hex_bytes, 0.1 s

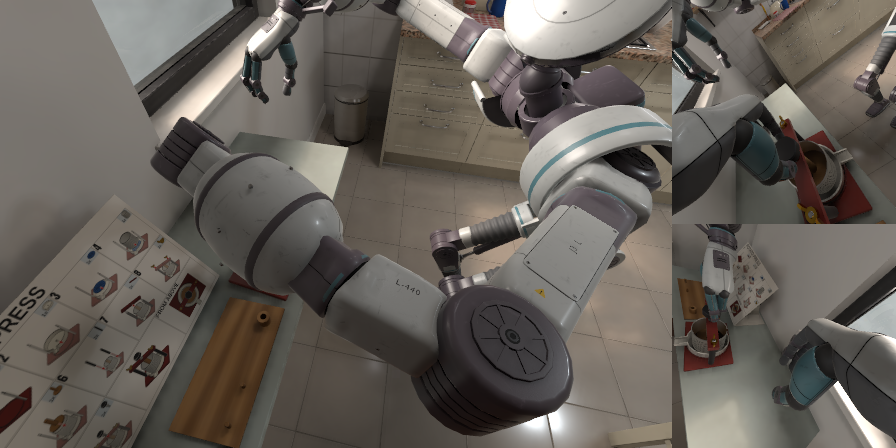R -144 391 751, 0 100 -1, -87 0 -50, 41, tips 21 27 153, 30 89 154, 6 89 154. L -150 510 468, -1 100 1, -29 0 -96, 25, tips 24 -28 153, 22 -92 155, 9 -56 79. Base. Camera 715, 2 77 64, 100 -2 0

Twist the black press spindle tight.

800800800800800800A608008008008008008008008008008057F88008037FF8B9EA0800800800800800800800800800800800800
